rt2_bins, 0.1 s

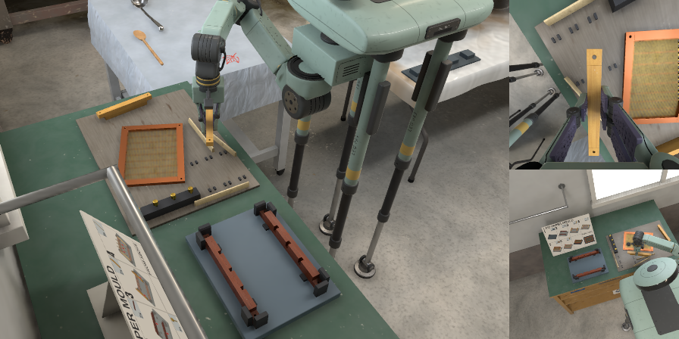R 511 -67 124, 0 -1 -100, 90 -44 0, 19. Base. Camera 963 899 990, -38 -60 -70, -86 50 4

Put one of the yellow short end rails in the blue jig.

0 131 150 128 128 128 115 254 128 128 128
